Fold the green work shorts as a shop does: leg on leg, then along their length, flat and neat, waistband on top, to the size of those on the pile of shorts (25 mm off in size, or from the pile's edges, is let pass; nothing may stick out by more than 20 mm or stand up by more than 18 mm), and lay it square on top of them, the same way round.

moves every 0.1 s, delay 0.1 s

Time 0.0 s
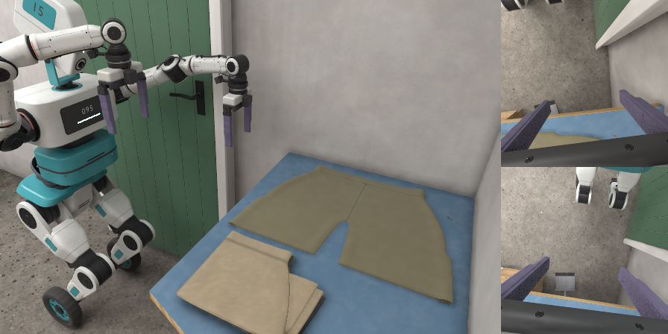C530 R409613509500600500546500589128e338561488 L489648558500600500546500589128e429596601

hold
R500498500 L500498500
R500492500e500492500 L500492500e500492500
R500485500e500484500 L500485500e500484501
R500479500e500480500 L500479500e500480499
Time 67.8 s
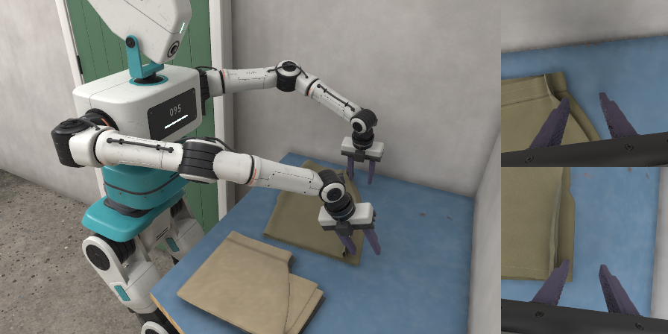C530 R579674438550586512581459458055e474595419 L600677531517595525589496454056e532591559

R506499497499500497500 L508500482498501500500
R506499497499501497500 L508500483498500499500
R506499497498501497500 L507500484498500499500
R505499498 L507500486
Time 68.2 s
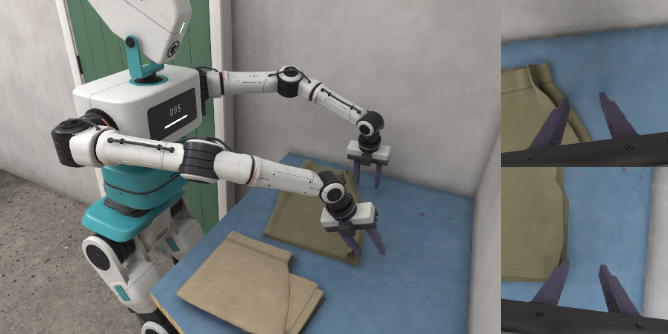C530 R581674437554584510579454459055e474595420 L603677524518596522588494454056e532594552

R505498498499500498500 L506500487498500500500
R504499499 L505500488
R503499499499500498500 L504500490499500499500
R502500500 L503500494
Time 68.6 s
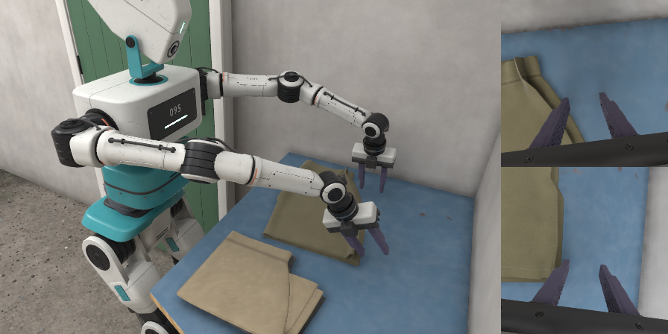C530 R583674437556582509577452459055e474596421 L605677518518596520589493454056e532596546

hold
hold
R500500500
R500500500500500500497 L500500501500500500497
R500499500500500501500 L499497503
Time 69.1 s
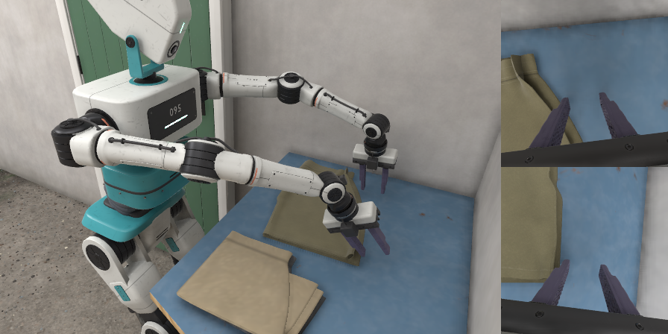C530 R584674436557582509577451459055e474596421 L606677518518596520588493454056e532596545

R499497500501499501500 L498495506499500501500
R499495500501499501497e499499496 L497494508499500502497e500492509
R499495499500500501495e499499498 L496493508499501502493
R498496499 L496492509498500502500
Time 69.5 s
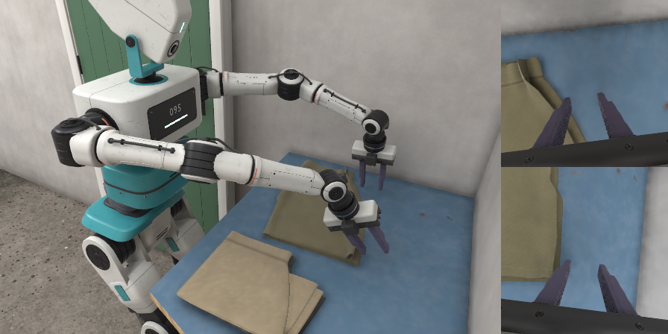C530 R583672436555583510578453460047e474596420 L605674521517597518588494454046e532593549

R498495500501500501497 L495493511498500502495
R497494500501500502500 L495492512498500502500
R496495501501500502496 L494492513498500503495
R496495502501500501500 L492493516
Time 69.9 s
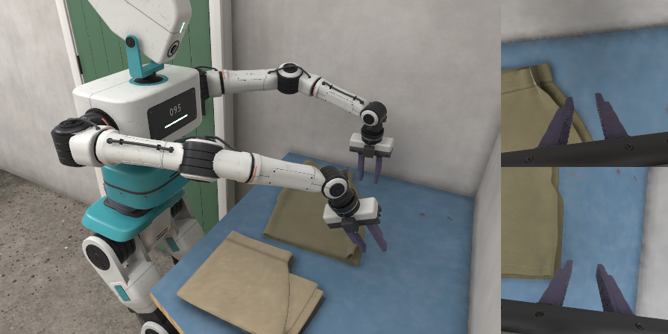C530 R582670436553584511579455459040e474594420 L603671526514598516589495454035e532591555

R495496502501500502493 L491493518498500502494
R493496502501500503500 L489493520498500503500
R491497502501500503493 L487495522498500503495
R490498503501501504500 L486497525498500503500e492494528
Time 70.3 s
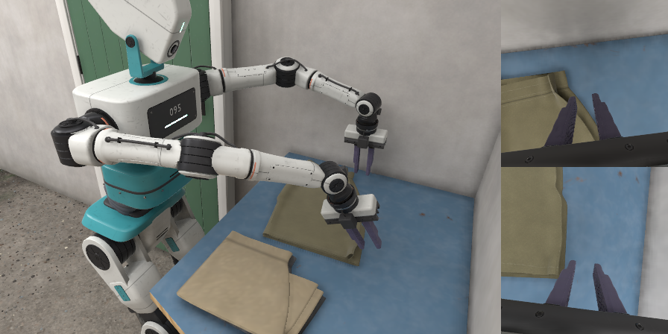C530 R579668437550586512581458458026e473591417 L597668535510599513589497454025e530588569

R489499504501501504492 L485498527498500503493
R488501505501500504500 L484500526498500503500
R488502504500500504494 L484502525498500503495
R488503504500500504500 L486504522498500503500
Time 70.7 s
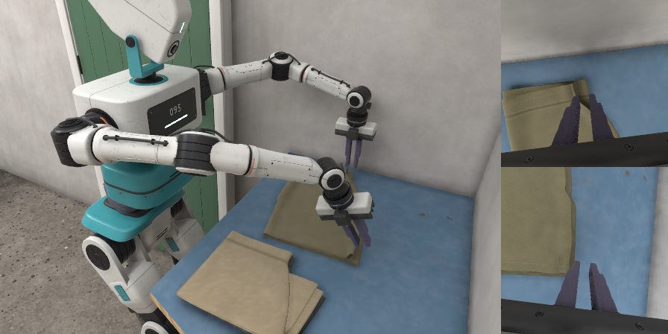C530 R574668439545588512583464457012e472588416 L590668547506599509589499454013e525587582

R488504504500501504497 L487507518498500503497
R489505503500501503500 L489509514
R491505503500500502500 L491511510
R493506503500500502500 L494513508498500501500
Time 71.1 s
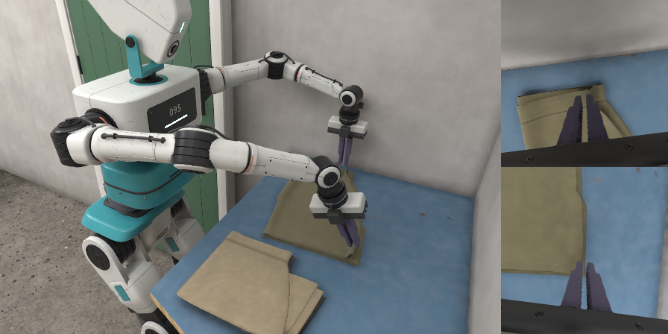C530 R569670440541590512584467457008e472586415 L586671553504600509588500453009e522589588

R494506504500501502492 L496513505497500501491
R495507503499500502500 L498513502
R497506502 L500512500
R499506501500500501500 L502509499
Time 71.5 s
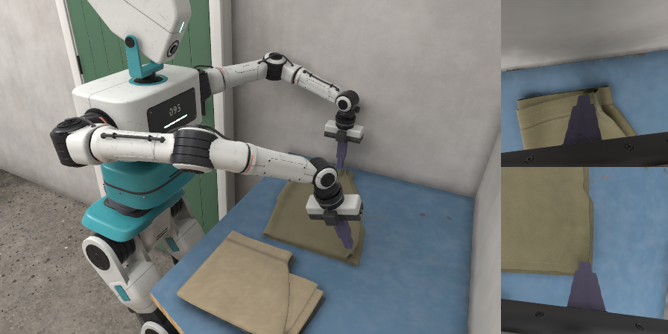C530 R567673442539591511585469457000e472586415 L585676554505599509588500453000e521590589

R501505500 L504507498
R503505499 L505506497e504499493
R503504499 L505505497e505501492
R503504499 L507503498e504503493
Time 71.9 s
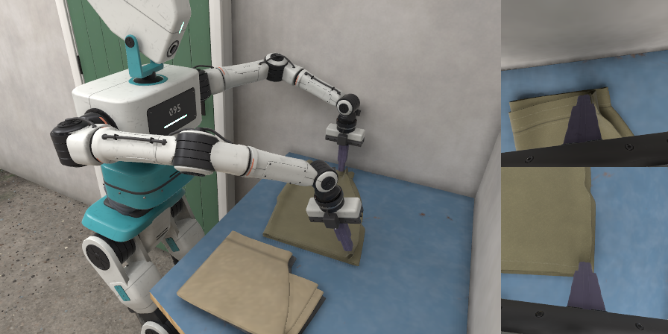C530 R567675441539591511585469456000e472589416 L587678553506599509589499454000e522590587

R504504500 L507503497e505503491
R504504499 L506503497
R504504499 L506502497
R504503499499500499500 L505502497
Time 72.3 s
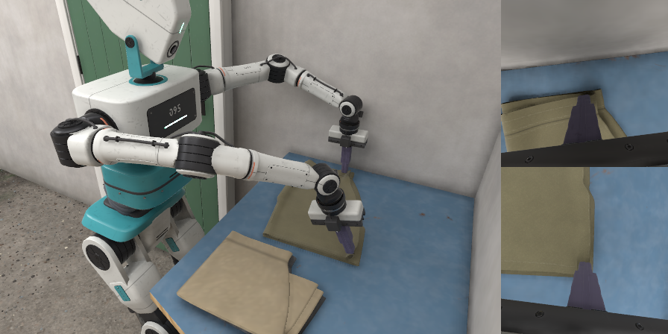C530 R568676441539591511585469456000e473590417 L589679552507599509589498454000e524591585

R504503499 L505502498
R503503499 L504502498
R503503498 L504501498
R504503498 L504501498
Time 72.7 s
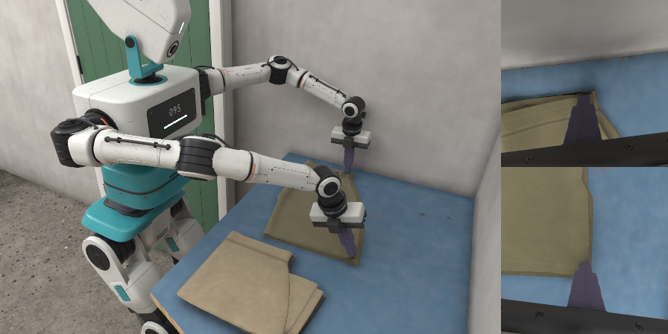C530 R570677440540591511584468457000e473593418 L592679550507599509589498454000e525591581

R503503499 L504502499
R502503500 L503502499
R502502500500500499500 L502502499
hold
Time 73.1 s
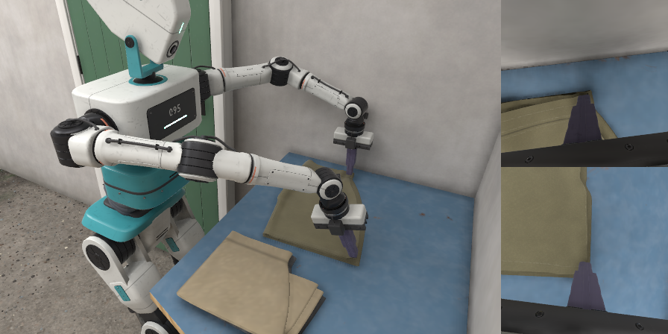C530 R571678440540591511584468457000e474594419 L594679549507599509589497454000e526592579

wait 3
R501501500 L499502501
L499503501
hold
L499504501
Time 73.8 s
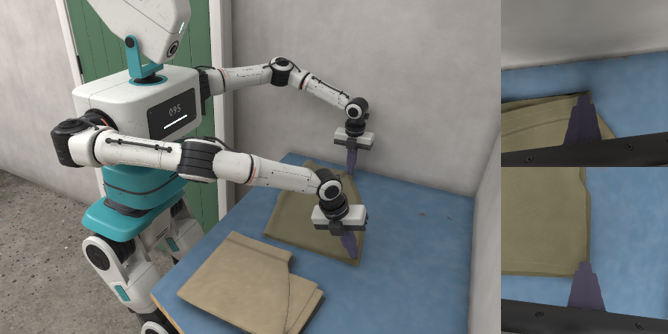C530 R571678439541591511584468457000e474594418 L594680549507599509589498454000e526592579

hold
L498503500
L498504500
hold
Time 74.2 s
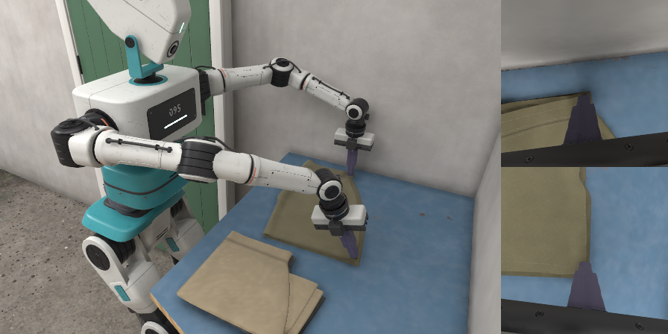C530 R571678439541591511584468457000e474594418 L594680549507599509589498454000e527593578

L498504501
hold
L498504500
L498504500
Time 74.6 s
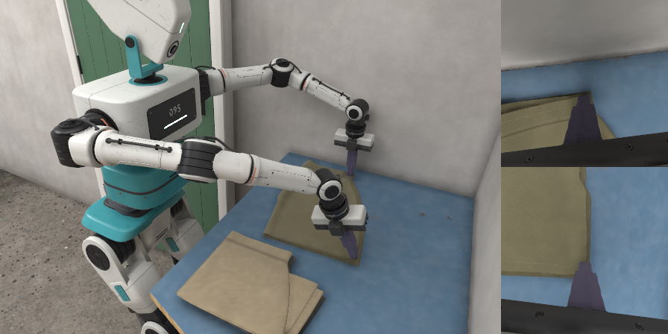C530 R571678439541591511584468457000e474594418 L594681549507599509589499454000e527593578

hold
hold
R500501500
R500503500
R501505500
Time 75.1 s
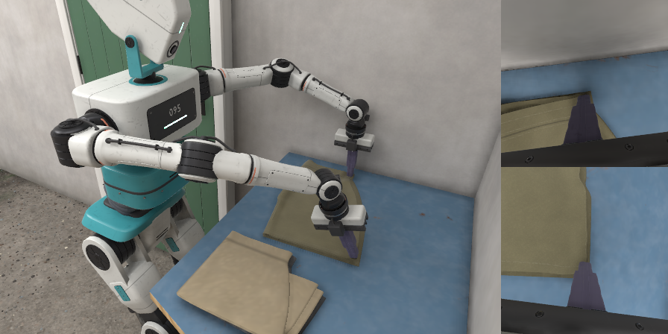C530 R571679439541591511584468456000e473594418 L594681549506599509588499453000e527593578

R501505501
R501504501
R500504500
R500505500
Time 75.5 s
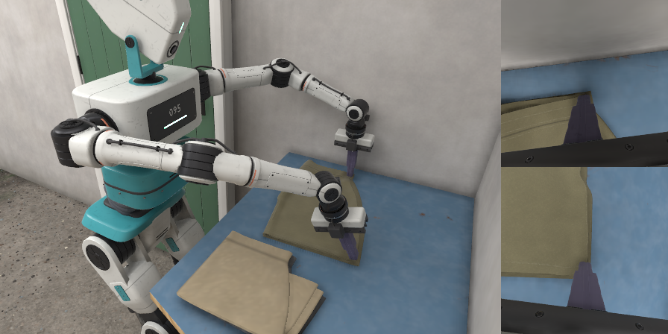C530 R571680439541591511584467457000e474595419 L594681549506599509588499453000e527593578

R500505500
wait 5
R500505501
hold
hold
R500503500 L499501501
R501502500500501501500 L499500501
R501501500 L500498501496501503500
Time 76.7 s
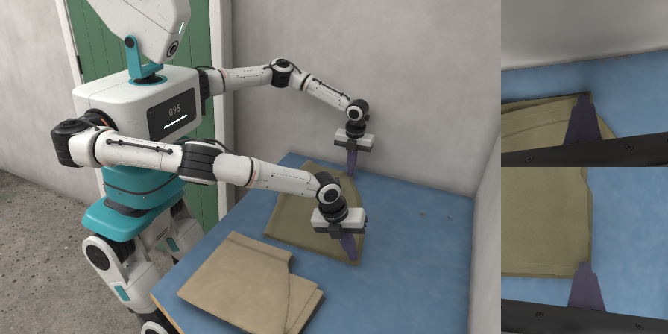C530 R571681439541591511584467456000e474596419 L594681549506599509588499453000e527593578

R501499500500501500500 L500496501
R501497500500501500500 L500494502497501503500
R501496500500502500500 L500493502497502503500
R501495501 L500492501
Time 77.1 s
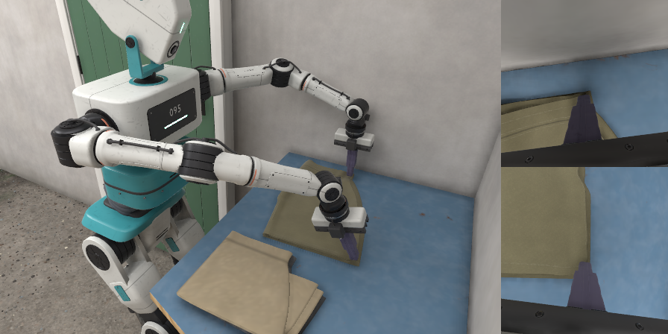C530 R571680439540591510583468455000e474595419 L593680549506599509588499452000e526592579

R500494501500501500500 L501492501497501503500
R500494501500501500500 L501491501497502502500
R500494500500502500500 L501490501
R499494501501502500500 L501491500497501502500
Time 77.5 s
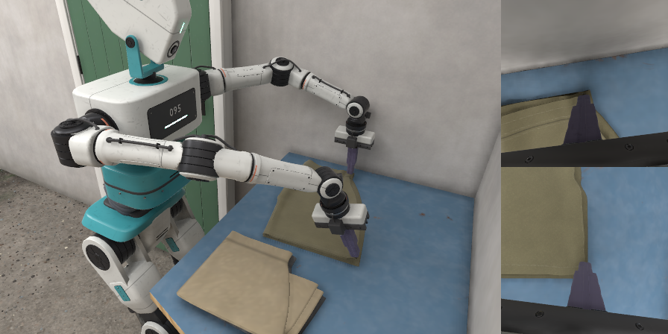C530 R571677439541591509582468453000e474593419 L594678549506599509586499450000e526592579

R499493501 L501490499497502502500
R498492502500502500500 L500490498
R497492502500503500500 L500490497497502502500
R496491502501503500500 L500489495497503502500
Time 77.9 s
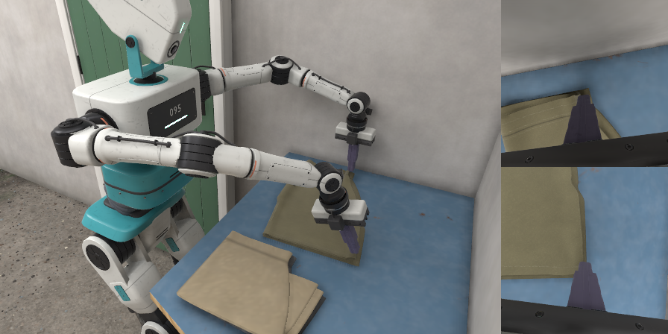C530 R571674440541591509581468450000e473590418 L594674549507599508585499448000e526591580

R495491502501504500510 L499488494498505502510
R493491504502508500508 L499488492498507501508
R492489505503511500512e496485495 L499490490499509499512
R491488506503512499500e496484495 L499489489500510499500
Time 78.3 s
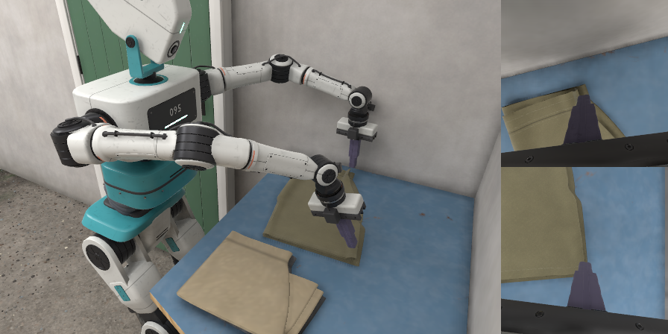C530 R568670441542590507575469441005e472582416 L594669546507600506580498440010e526589580

R489489506503512499512e496482497 L499488487500511499508
R488489507503513500500e495482499 L499488485500511499500
R487489508503513500506e496484500 L499488484500511498506
R486489510503513500500e495484500 L498488481500511498500
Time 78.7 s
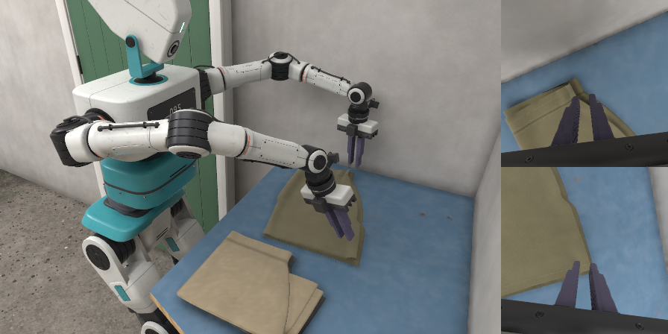C530 R564665444544590503564471428018e470576415 L594664541509599505571497429018e526587579

R486489511503513500506e496486501 L498489479500511498506
R485490512503513500500e496485504 L497490476500512499500
R484492513503514500506e496482509 L497491473499512499506
R484493514503515499500e497482512 L496491471499513498500
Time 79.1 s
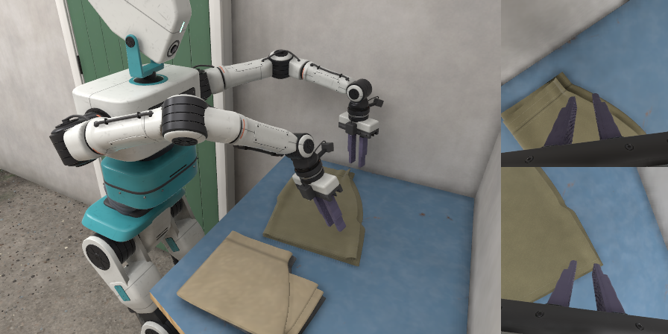C530 R558660449545589498548474416030e468569416 L593659531512599503557495418030e526585577

R483494515503516499506e498486511 L496492469500516497506
R483495516504517500500e499489512 L495494467500517497500
R484496516504517500506e500493511 L495495466500517498506
R484498517503516500500e500497508 L494496465500517498500
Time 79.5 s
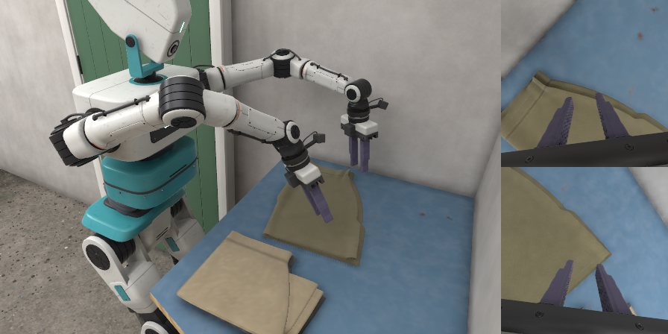C530 R549657456544589491522479405048e467562422 L591656516517599499533493406048e528583570

R484498517503516499505e502500508 L493497463500517498505
R485499517504516499500 L493498463499516498500
R487500516504516500506 L493498464499516497506e503496483
R488500516504515500500e503500513 L493499465500516497500
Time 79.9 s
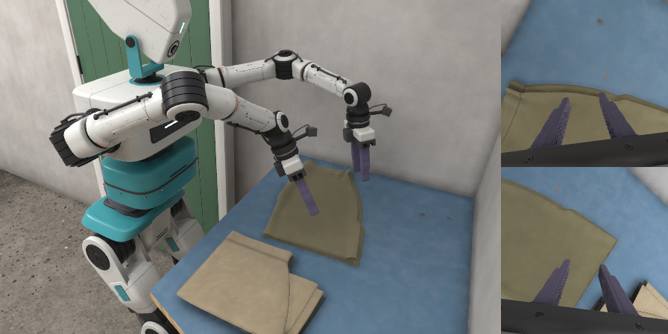C530 R543656462543589485501483401053e467561425 L588654501519598495511492401053e530582564

R489500515503515500500e505507508 L493499465500516498500
R490501514503514500500 L492500466500515498500
R492502513503512499504 L492500468499513498504
R492501512502511499500e504505509 L492500470499512498500
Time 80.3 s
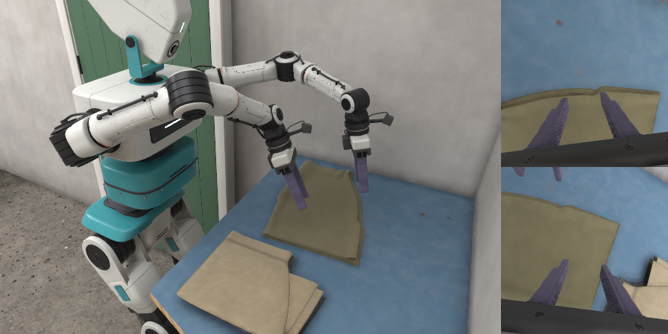C530 R538657470539590480476489404063e469562432 L584654484521597489483493402063e531582554

R493501511502510500500e506511504 L492500471500512498500
R495502510502509500500e506513502 L492500471500512498500
R496502509502509500503e506514502 L492500473499511498503
R496502509502509499500e506515502 L493501476499510499500
